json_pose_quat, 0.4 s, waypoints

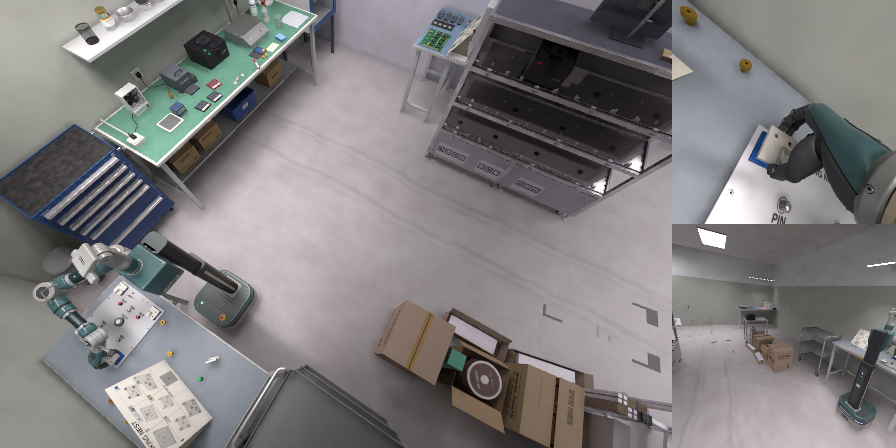R 529 -8 915, -1 -1 -100, 100 0 -1, 53, tips 15 9 125, 24 77 125, 7 77 125, -10 42 56, -22 41 51. Base. Camera -134 1008 2585, -36 -21 -91, -52 85 1
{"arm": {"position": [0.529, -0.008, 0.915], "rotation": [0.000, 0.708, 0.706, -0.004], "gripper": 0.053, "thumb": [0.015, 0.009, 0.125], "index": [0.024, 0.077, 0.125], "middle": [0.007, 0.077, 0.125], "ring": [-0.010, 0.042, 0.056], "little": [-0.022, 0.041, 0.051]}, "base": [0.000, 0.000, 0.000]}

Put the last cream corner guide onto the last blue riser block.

{"arm": {"position": [0.530, -0.009, 0.901], "gripper": 0.039, "thumb": [0.016, 0.024, 0.124], "index": [0.023, 0.069, 0.124], "middle": [0.006, 0.069, 0.123], "ring": [-0.010, 0.042, 0.057], "little": [-0.021, 0.042, 0.051]}}
